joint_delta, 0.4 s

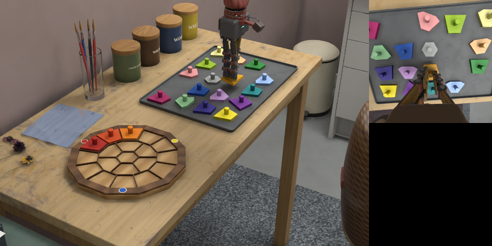R joints 35 27 29 84 0 39 -13, 538 -352 913, 1 -1 -100, -38 -93 0, 12. Torso joints 263. Base. Camera 339 1233 1721, 18 -83 -53, -98 -21 0

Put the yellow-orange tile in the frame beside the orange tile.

R446465486513496539423488 B500500500
